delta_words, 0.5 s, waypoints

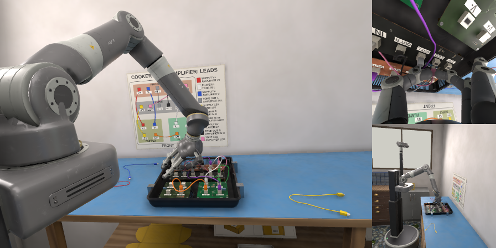R -37 387 899, -26 91 33, -92 -14 -36, 4, tips 0 -16 159, 30 103 174, 0 12 160, -30 95 176. Base. Camera 437, -2 19 98, 100 8 0

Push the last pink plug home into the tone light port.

R right 2 up 2 near 6 tipnear 6 ccw 3 tipright 6 close 4t500507496i500504497m500491495r500500500 B500500500
